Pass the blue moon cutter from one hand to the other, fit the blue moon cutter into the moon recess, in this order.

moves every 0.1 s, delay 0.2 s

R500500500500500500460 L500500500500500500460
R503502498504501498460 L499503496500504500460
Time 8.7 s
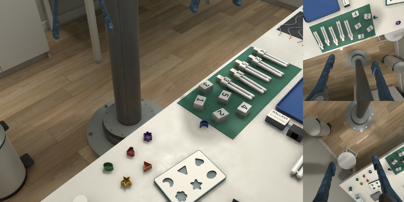C545 R451596414500600500595500532124e369534425 L542593445500600500405500468124e601537502

R509505495511501494460 L498508489500509500460
R515509491519503490500 L497514480500516500500
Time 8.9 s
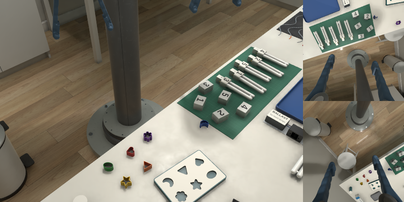C545 R452596414501600501595499532124e369534425 L542593444500600500405500469124e601537502

R520512488525505486460 L496520473500522500460
R523513486528508484460 L496523468500527500460
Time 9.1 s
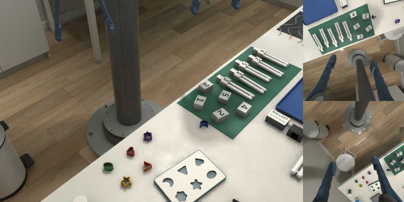C545 R453597413504600508595494531113e369535424 L541594442500600500403500474103e601538501

R524513485529511482464 L495525465499530500460
R525512484528514482500 L495527463499531500471
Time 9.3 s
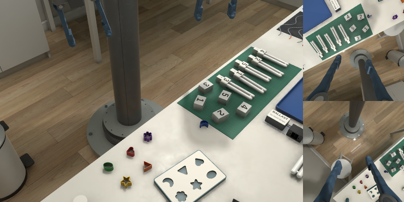C545 R457599411512597523595482526076e370539424 L541598437500600500401500488075e599541498

R524512484527517482500 L494527463499531500500e478534477
R524512484526520483500 L494527463499531500500
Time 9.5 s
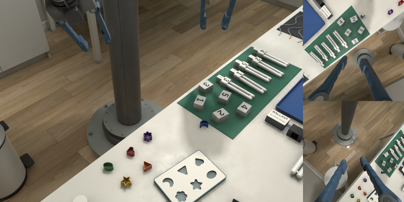C545 R461601409523589539594469515046e372545423 L540602431500600501400500506037e596545494

R524512484526523485500 L494527463499532500500
R524512483525526486500 L495527463499532500500
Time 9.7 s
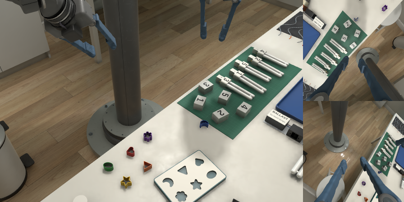C545 R465603406536579550591458500046e374551422 L539607425500600501403499524034e592551490

R524512482524528487500 L495527462499532500500
R524512482523530489500 L495526462499531499500
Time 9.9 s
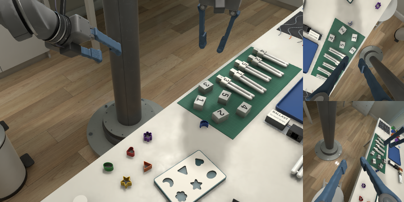C545 R470605403550567556586453480046e375558423 L538611418499600501410499543034e588556486

R524511481523531491500 L495526462498531499500
R523511481523533493500 L494526463498531500500
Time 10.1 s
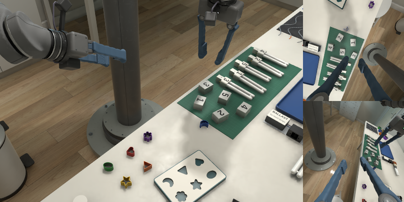C545 R474608400563554555577451460046e376565424 L538616412499600501419499559034e583561482

R522511480522534495500 L494526463498531500500
R521512480522535497500 L495526465499530500500
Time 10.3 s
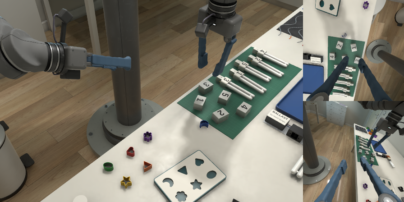C545 R478609397575544549566455440046e375571426 L537621405500600501432499573034e578565478

R521511480521536499500 L495524468499528499500
R520512481520535501500 L496521471498525499500
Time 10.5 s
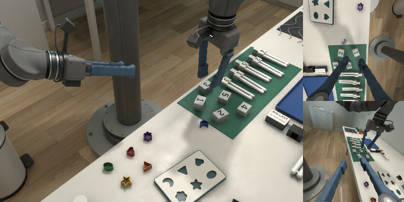C545 R482612394585536539551463422046e373577430 L536625399499600501447499585034e572569475

R519511482519533502500 L496518473498522499500
R517509484516530503500 L497515477498519500500
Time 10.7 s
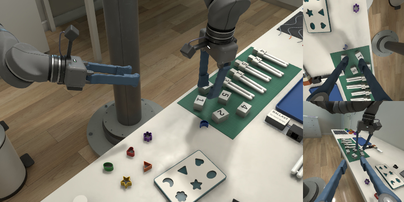C545 R486614390591532525534474409046e370581433 L535629393499600502461498592034e565571471

R514508487514526503500 L497513480499516500500
R511505490511521503500 L498510484498513500500
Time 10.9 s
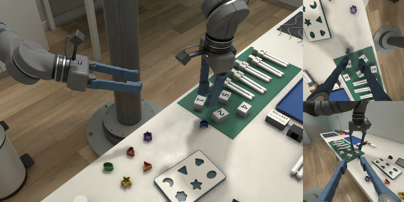C545 R489616387594532511516485402046e367584436 L535633389500600501474499597034e560572469

R508504493508515502500 L498508487498510499500
R505501495505510501500 L500505491499507499500
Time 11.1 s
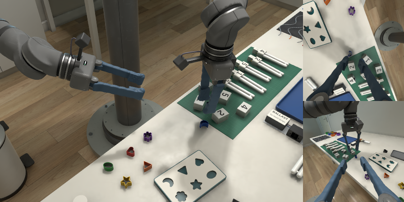C545 R491618385594534499501494400046e366584437 L534635386499600501483499599034e555572467

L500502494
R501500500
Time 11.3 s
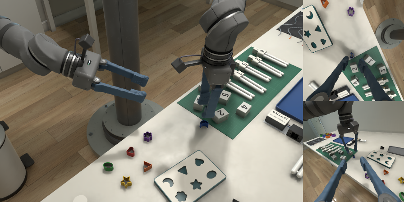C545 R493618383593535493493499400046e365583437 L534636384500600501489499599034e552571465

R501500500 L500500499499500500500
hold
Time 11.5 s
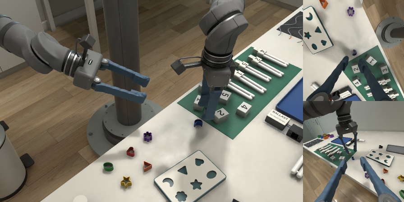C545 R493619383593536490490500401046e365582436 L534637383500600501491499600034e550571464

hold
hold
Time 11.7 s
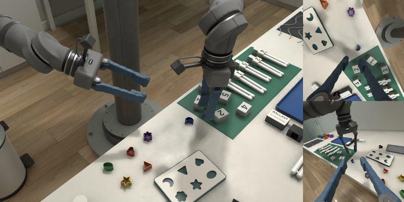C545 R493619383593536490490500401046e365582436 L534637383500600500491500600034e550571464

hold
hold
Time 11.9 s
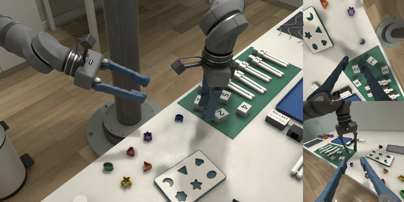C545 R493619383593536490490500401046e365582436 L534637383500600500491500600034e551571465

R487500501 L486500504500506500500
R474500502 L473500508500512500500
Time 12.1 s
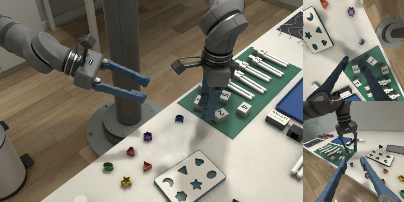C545 R493619383593536490490500401046e365582436 L534637383500600500491500600034e551571465

R465500502 L463500512500517500500
R467500503 L463500512500517500500
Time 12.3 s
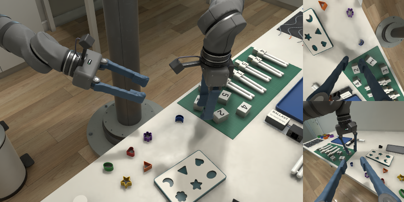C545 R491619383593536490490500401046e364582437 L532637383500600500494500600034e551571465

R473499502 L470501510501514500500
R479500502 L477500507501510500500
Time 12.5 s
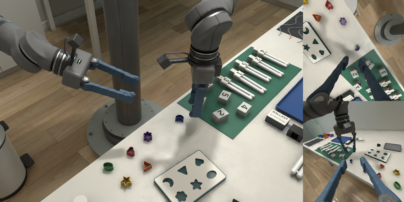C545 R485619383593536490489500401046e360582439 L525637385500600500505500600034e550573465

R487500501 L486500504501506500500
R494500501
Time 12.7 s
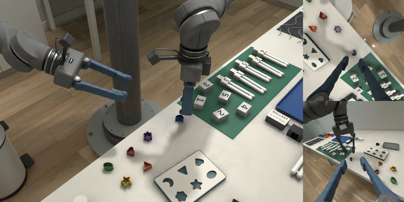C545 R480618384593536490489500401046e356581441 L520637387500600500513500599034e549574465

R498500500 L497500501500501501500
hold
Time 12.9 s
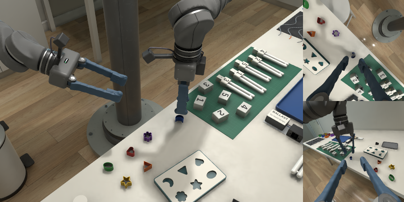C545 R478618384593536490490500401046e354581443 L518637387500600500517500599034e548575465

hold
L500500500500500500500
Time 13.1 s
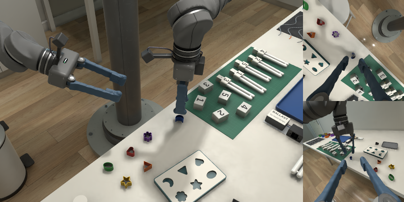C545 R478618384593536490490500401046e354581443 L517637387500600500517500599034e548575465

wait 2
L500511500500500500495
L500521500
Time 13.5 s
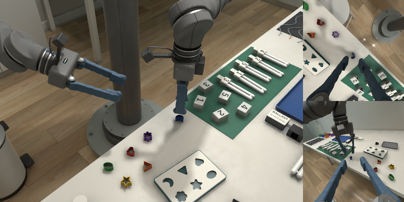C545 R478619384593536490490500401046e354581443 L517637388500600500517500599034e548575465

L500529500
L499529500
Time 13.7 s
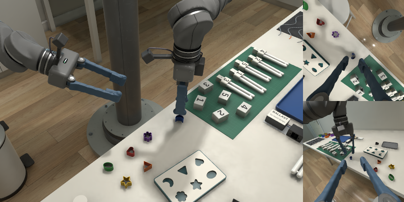C545 R478619384593536490490500401046e354581443 L517638387500600500517500599034e548575465

L500525500
L500520500
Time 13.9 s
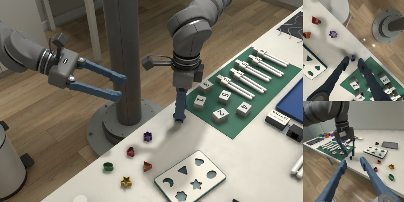C545 R478619384593536490490500401046e354581443 L517644387500600501517499599029e546577466

L500512500
hold
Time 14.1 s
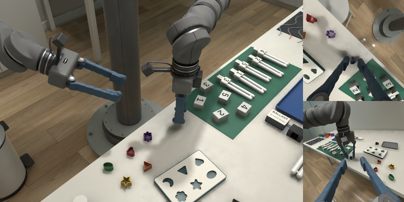C545 R478619384593536490490500401046e354581443 L517648388500600501517499599029e545579466

L500502500
hold
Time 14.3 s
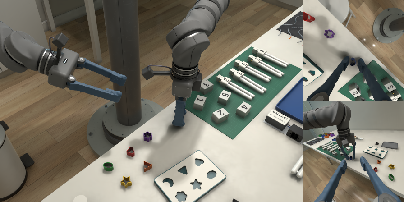C545 R478619384593536490490500401046e354581443 L517650388500600500517500599029e544580466

hold
hold
hold
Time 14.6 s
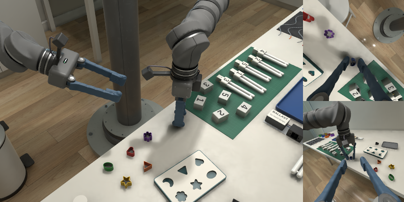C545 R478619384593536490490500401046e354581443 L517650388500600500517500599029e544580466

L500501500500500500484
hold
L501502499
hold
L500500500
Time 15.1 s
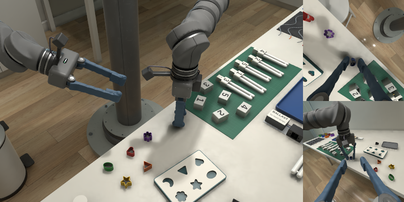C545 R478619384593536490490500401046e354581443 L517650387500600500517500599029e544580466

L500500500
hold
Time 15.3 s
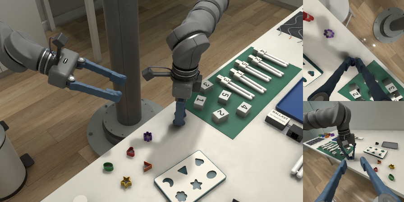C545 R478619384593536490490500401046e354581443 L517651387500600500517500599016e544580466

L500500500500500500496
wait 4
R508503500 L500485500500497500500
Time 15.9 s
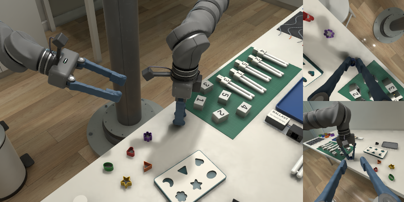C545 R478619384593536490490500401046e354581443 L517651387500600500517500599016e544580466

R516507499 L500473499500492500500
R525510499 L499473497500478500500
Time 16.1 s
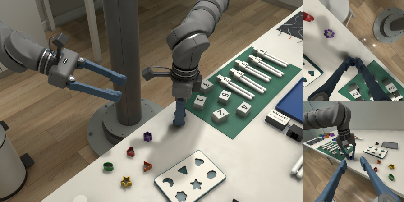C545 R478619384593536490490500401046e354581443 L517650387500600500517500599016e544580466

R529512498 L499483496500464500500
R531513498 L497492495501454500500
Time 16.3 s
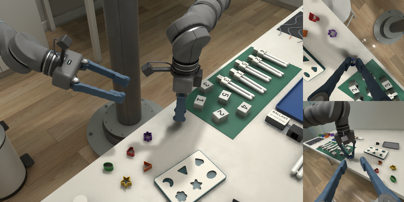C545 R481620384593536490490500401046e356582442 L517645387500600500511500599016e545579466

R532513498e524506487 L497495494500451500500
R532513498e525505488 L497495494500450500500
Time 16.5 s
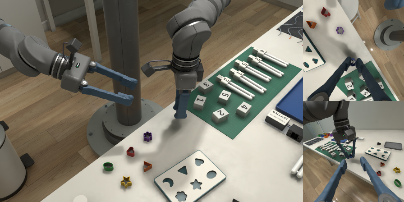C545 R486622383593535491490500401046e360584440 L517643386500600500488500599016e546577465

R531513498e525506489 L497495494500450500500
R530512499e525508491 L498496494500450500500
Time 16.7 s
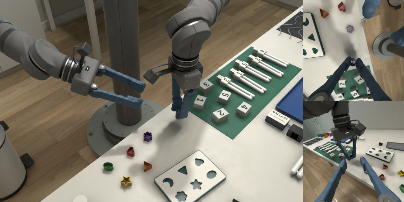C545 R493625383593535491490500401046e366585437 L516642385500600500452500588016e544576464

R527511499e523508493 L497496494500451500500
R523510499 L497496495500453500500
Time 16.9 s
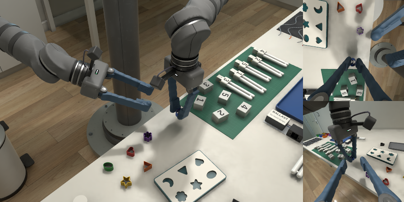C545 R497627383593535491490500401046e369586436 L516641384500600500434500575016e543575464

R520508498 L498496495500457500500
R516506498 L499497496500466500500
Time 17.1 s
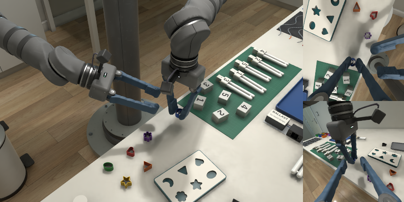C545 R502628383593535491490500400046e373588435 L515640383500600500415500552016e542574463

R512504499 L499498497500475500500
R507503500 L499499499500485500500
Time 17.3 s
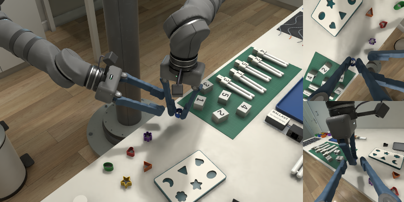C545 R505630383593535491490500401046e376589435 L515640382500600500404500529016e540573462

R503502500 L499499499500492500500
hold
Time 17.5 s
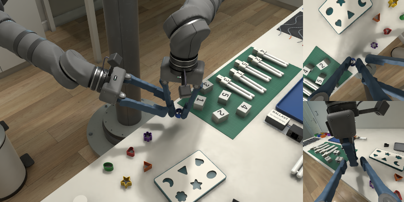C545 R507631383593536490490500401046e378590434 L515639382500600500401500515016e540572462

hold
hold
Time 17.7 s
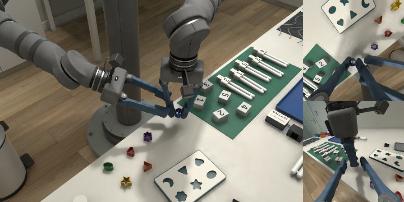C545 R508631383593536490490500401046e379590434 L515639382500600500401500511016e539572462

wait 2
R511504498501500500500
R521508496
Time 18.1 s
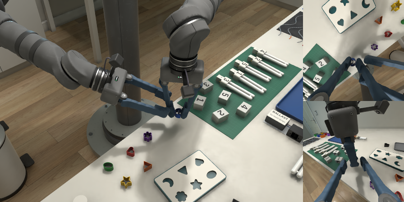C545 R508631383593536490490500401046e379590434 L515639382500600500401500511016e539572462

R526510496
R521509497
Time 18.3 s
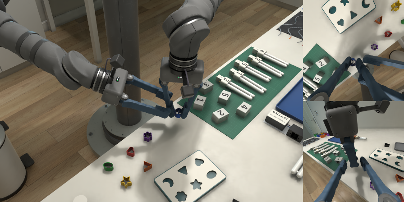C545 R510631382593536491490500401046e380590434 L515639382500600500401500511016e539572462

R513506498
R507503499500501501500
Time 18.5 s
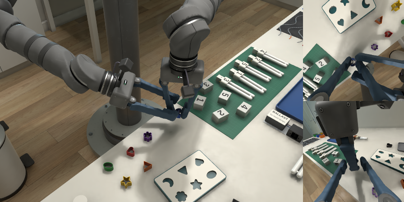C545 R514633382593536491490501401046e385591433 L515639382500600500401500511016e539572462

hold
hold
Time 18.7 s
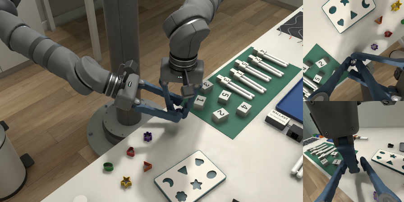C545 R517634381593536491490501401046e388592433 L515639382500600500401500511016e539572462

R500500499500500500500
hold
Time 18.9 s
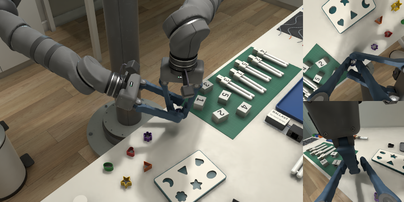C545 R517634382593536490489501401046e388592432 L515639382500600500401500511016e539572462

hold
hold
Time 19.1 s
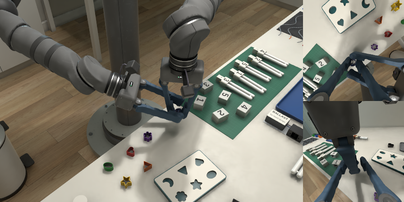C545 R517634381593536490489501401046e389592432 L515639382500600500401500511016e539572462

R500500500500500500473
R500501500
hold
